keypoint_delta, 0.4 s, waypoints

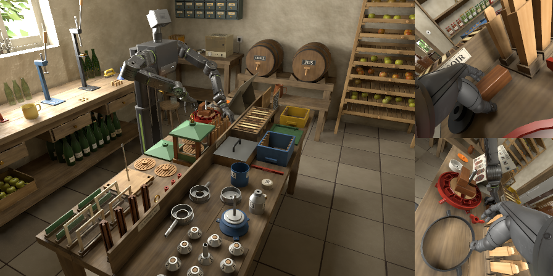R -118 728 1736, 1 100 1, 81 -1 58, 55, tips 13 6 105, 20 73 105, 6 73 106, -9 34 56, -18 33 50. L 134 877 1837, -2 97 -22, -72 14 68, 63, tips 13 -6 104, 20 -89 104, 5 -76 105, -8 -34 55, -17 -33 50. Base. Camera 907, -1 47 88, 100 2 0

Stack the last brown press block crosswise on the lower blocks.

R500500500504500503496500497t500501500i500499500m500500500r500500500l501500499 L516499490512492483459508532t501474496i499517503m500512499r500500497l500500498 B500500500
